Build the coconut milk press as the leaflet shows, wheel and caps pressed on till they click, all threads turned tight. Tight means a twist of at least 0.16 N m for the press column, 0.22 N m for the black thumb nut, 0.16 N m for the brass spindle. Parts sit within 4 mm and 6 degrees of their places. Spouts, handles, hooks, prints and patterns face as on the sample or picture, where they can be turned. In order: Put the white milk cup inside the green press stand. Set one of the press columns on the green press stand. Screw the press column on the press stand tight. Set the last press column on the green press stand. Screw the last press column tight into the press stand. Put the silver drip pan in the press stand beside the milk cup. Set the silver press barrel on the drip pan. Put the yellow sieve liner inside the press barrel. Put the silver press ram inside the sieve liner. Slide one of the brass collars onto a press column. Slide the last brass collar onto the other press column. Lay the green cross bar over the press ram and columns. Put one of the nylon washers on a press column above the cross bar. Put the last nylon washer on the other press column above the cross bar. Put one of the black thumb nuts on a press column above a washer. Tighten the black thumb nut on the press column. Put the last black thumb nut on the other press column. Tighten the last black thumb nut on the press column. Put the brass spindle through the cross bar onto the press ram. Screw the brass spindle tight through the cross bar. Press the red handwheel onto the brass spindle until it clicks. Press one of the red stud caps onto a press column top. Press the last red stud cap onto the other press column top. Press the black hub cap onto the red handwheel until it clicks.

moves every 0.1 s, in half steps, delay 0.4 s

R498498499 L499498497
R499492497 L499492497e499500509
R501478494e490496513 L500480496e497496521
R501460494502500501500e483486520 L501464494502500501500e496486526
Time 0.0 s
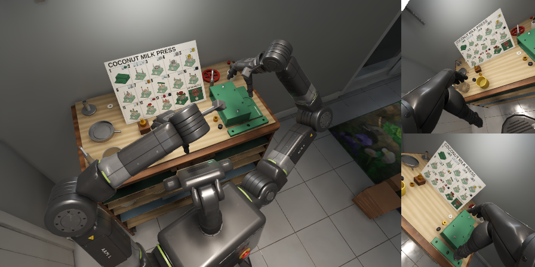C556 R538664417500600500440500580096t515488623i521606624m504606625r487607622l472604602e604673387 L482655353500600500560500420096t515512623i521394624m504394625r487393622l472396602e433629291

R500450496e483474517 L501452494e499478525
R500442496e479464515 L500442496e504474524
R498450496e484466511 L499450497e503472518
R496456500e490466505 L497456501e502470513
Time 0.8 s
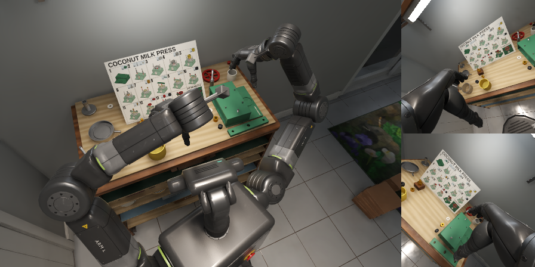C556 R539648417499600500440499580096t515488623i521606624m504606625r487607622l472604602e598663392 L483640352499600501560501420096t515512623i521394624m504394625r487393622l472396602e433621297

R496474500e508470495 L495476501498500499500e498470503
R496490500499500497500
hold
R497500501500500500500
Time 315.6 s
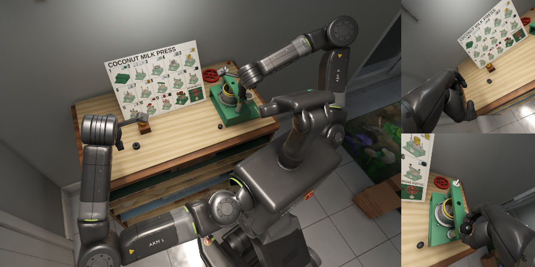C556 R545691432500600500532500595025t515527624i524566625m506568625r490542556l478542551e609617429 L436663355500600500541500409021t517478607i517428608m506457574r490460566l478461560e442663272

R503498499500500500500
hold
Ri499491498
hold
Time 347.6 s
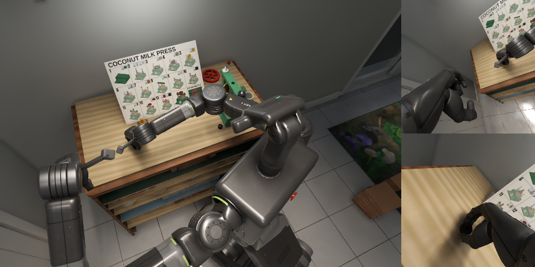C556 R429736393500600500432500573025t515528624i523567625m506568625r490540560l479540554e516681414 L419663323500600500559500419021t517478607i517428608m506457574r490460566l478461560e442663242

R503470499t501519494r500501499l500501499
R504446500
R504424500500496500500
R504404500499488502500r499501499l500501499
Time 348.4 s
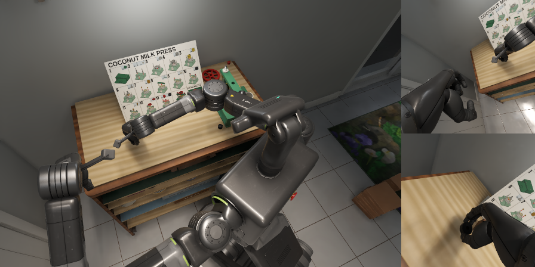C556 R429723392500600500430500571025t515528624i523567625m506568625r490542557l478541551e516676415 L419663323500600500559500419021t517478607i517428608m506457574r490460566l478461560e442663242

R514420508500470500500e525444517 Le502502497
R520430514500472500500
R526442518500474500500
R532448524499474502500
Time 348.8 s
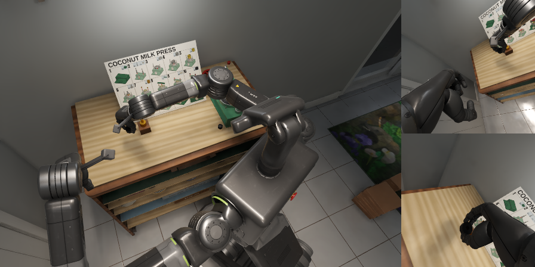C556 R430700393500600500418500557025t515528624i523567625m506568625r490542556l478542551e519662418 L419663323500600500559500419021t517478607i517428608m506457574r490460566l478461560e442663242

R537458527500476500500
R545466534500476500500
R552472538500472500500
R558482544500472500500e556506547
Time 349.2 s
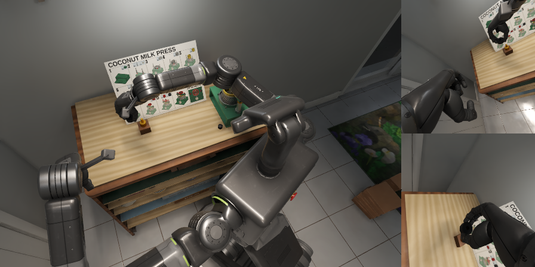C556 R434686396500600500408500538025t515528624i523567625m506568625r490542556l478542551e525654423 L419663322500600500559500419021t517478607i517428608m506457574r490460566l478461560e442663242

R562488549500470500500e560512548
R572492555500464500500e570524551
R581498563498460499500e577530551
R588498567498458499500e584530546
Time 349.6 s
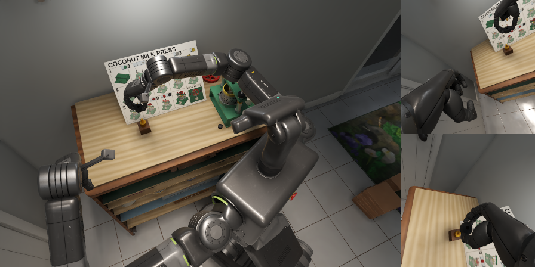C556 R445680405499600501401499517025t514528624i523567625m506568625r490542556l478542551e538654435 L419663323500600500559500419021t517478607i517428608m506457574r490460566l478461560e442663242

R588498567500456500500
R588496567500456500500
R588502567501456498500
R587498569501456498500
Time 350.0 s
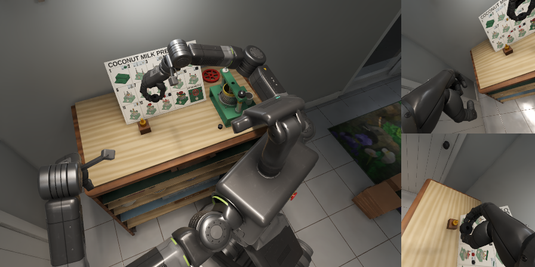C556 R461679418499600500401499488025t514528624i523567625m506568625r490542556l478542551e554660446 L419663323500600500559499419021t517478607i517428608m506457574r490460566l478461560e442663242

R587498569501456498500
R587498569500456500500e553510509
R587500569500456500500e545500506
R587498569501456498500e540498503
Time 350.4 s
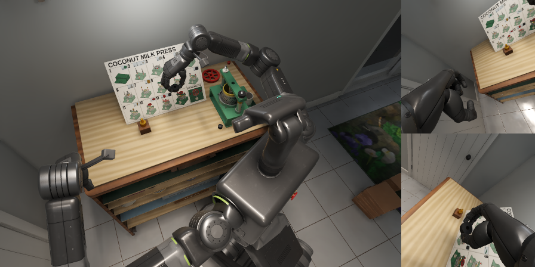C556 R480679432499600500410499457025t514528624i523567625m506568625r490542556l478542551e570666451 L419663322500600500559500419021t517478607i517428608m506457574r490460566l478461560e442663242

R585500568501458498500e527500502
R585498568499462497500e521500501
R585498568501466498500e521498501
R587502569501472498500e525492501
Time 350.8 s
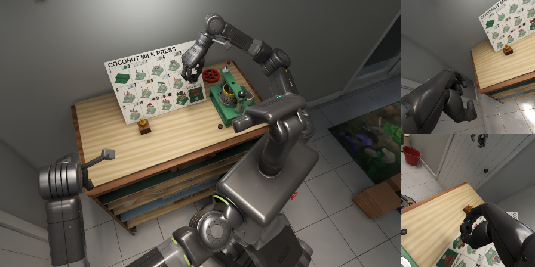C556 R497679445498600500426499433025t514528624i523567625m506568625r490542556l478542551e578667452 L419663323500600500559500419021t517478607i517428608m506457574r490460566l478461560e442663242

R584504567501480498500e531482500
R574502559501486498500e535476496
R563506547e530482497
R539510528e520494498
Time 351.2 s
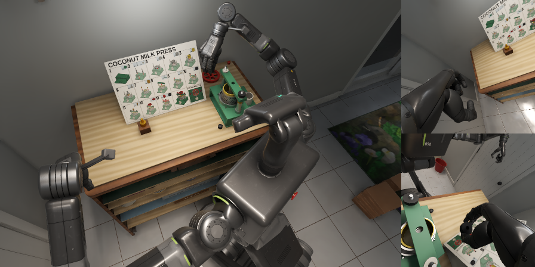C556 R517679461499600500448499414025t514528624i523567625m506568625r490542556l478542551e586667452 L419664323500600500559499419021t517478607i517428608m506457574r490460566l478461560e442663242

R520512514
hold
hold
hold
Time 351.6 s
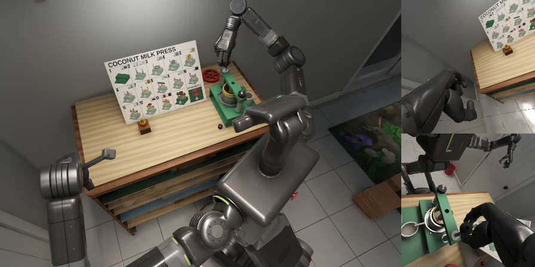C556 R531681471499600500454499411025t514528624i523567625m506568625r490542556l478542551e593664452 L420663323500600500559500419021t517478607i517428608m506457574r490460566l478461560e442663242

hold
hold
hold
R500500500
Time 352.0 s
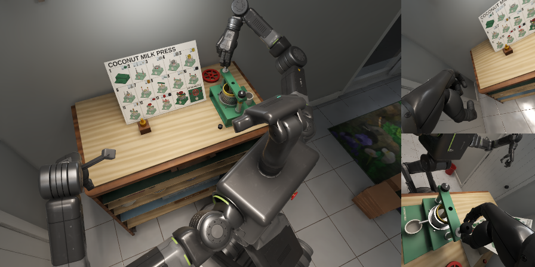C556 R531682472499600500454500411025t514528624i523567625m506568625r490542556l478542551e593664452 L419663323500600500559500419021t517478607i517428608m506457574r490460566l478461560e442663242

R498500499m500490496r500501500
hold
hold
hold
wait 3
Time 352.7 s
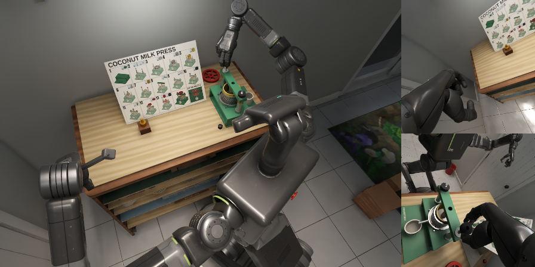C556 R531682472499600500454500411025t514528624i523567625m506568625r490543556l478542551e593664452 L419663323500600500559500419021t517478607i517428608m506457574r490460566l478461560e442663242

R502504501499500497500
R501508503498500496500
R500510504498498496500
R499510502
R500508500499500497500
R502504501
R502502501
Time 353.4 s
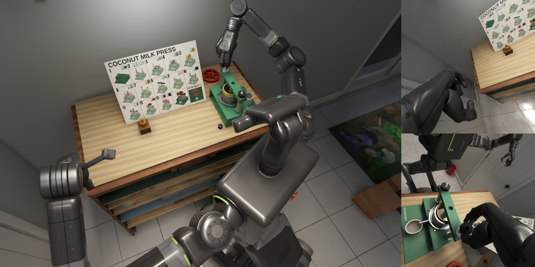C556 R531683472501600499454500411025t514528624i523567625m506568625r490543556l478542551e592665452 L419663323500600500559500419021t517478607i517428608m506457574r490460566l478461560e442663242

hold
R503500499
hold
hold
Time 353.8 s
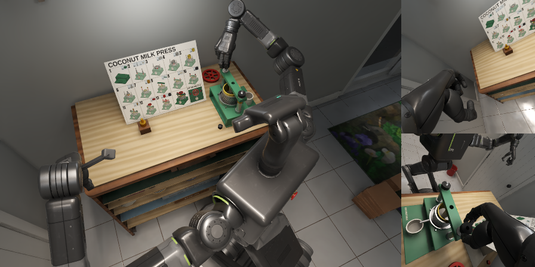C556 R531685472503600498454500411025t514528624i523567625m506568625r490543556l478542551e591665452 L419663323500600500559500419021t517478607i517428608m506457574r490460566l478461560e442663242

R503506499
R503514499
R503516499
R502514501
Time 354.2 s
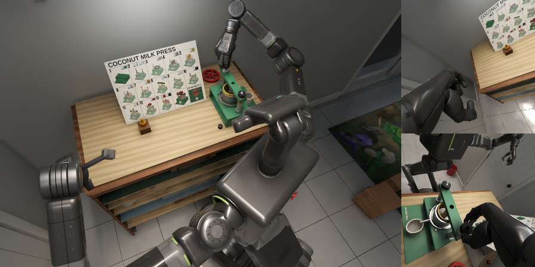C556 R531686472503600499454500411025t514528624i523567625m506568625r490543556l478542551e591665452 L419663323500600500559500419021t517478607i517428608m506457574r490460566l478461560e442663242

R502510501
R503506499
hold
hold
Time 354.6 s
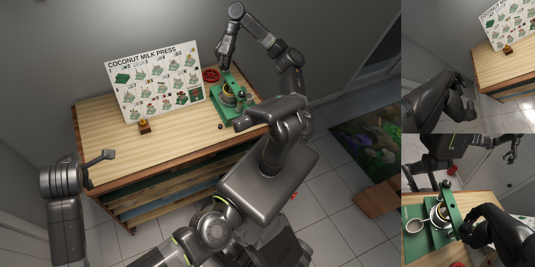C556 R531688472503600499454500411025t514528624i523567625m506568625r490543556l478542551e592666452 L419663323500600500559500419021t517478607i517428608m506457574r490460566l478461560e442663242

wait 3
R503500499502512504500
R503500499504528505500
R503500499502560504500
R503500499502592501500
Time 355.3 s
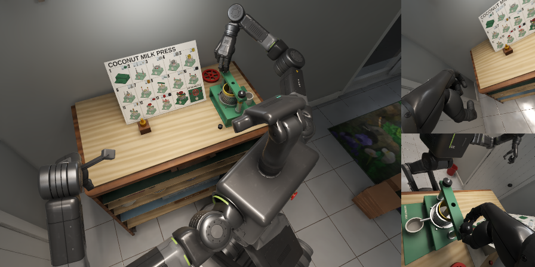C556 R531690472503600499454500411025t514528624i523567625m506568625r490543556l478542551e593667452 L419663323500600500559500419021t517478607i517428608m506457574r490460566l478461560e442663242

R503500499500608500500e600502474
R503500499499610502500
R502500501499608502500
R502500501500606500500
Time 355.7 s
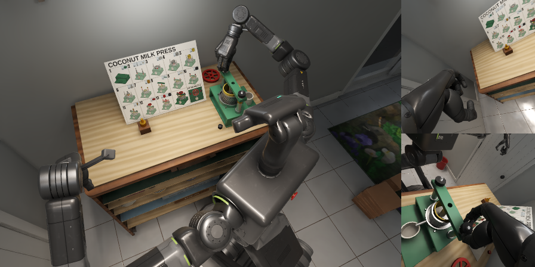C556 R531690472501600500435500424025t514528624i523567625m506568625r490543556l478542551e600669451 L419663323500600500559500419021t517478607i517428608m506457574r490460566l478461560e442663242

R502500501502606501500
R502500501502606501500
R503500502500608500500
R503500502500608500500e469488516
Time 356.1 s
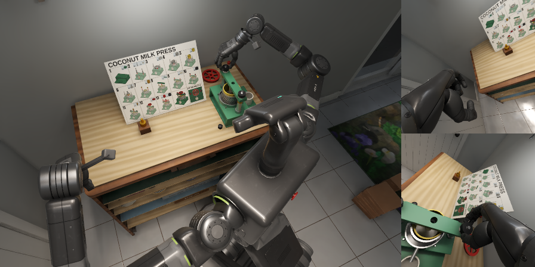C556 R531690472501600500400501493025t514528624i523567625m506569625r490543556l478542551e619669445 L420663322500600500559500419021t517478607i517428608m506457574r490460566l478461560e442663242

R503500502500610500500
R503500502501612498500
R503500502501612498500e411476528 Le500502500
R502502501499610497500e413454517
